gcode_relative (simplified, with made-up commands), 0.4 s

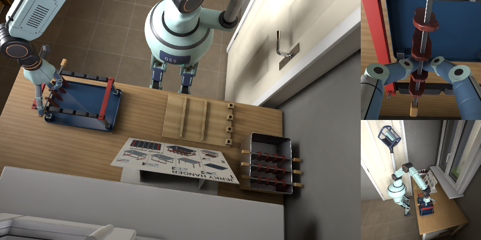R 372 -437 180, 8 1 -100, 46 89 4, 71, tips 0 -10 147, 7 5 147, -97 56 127. Base. Camera 689 14 993, -32 6 -95, -14 99 10

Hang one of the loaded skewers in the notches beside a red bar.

G91 G1 X0.2 Y-1.8 Z-1.5 A0.0 B0.0 C0.0 S56.6
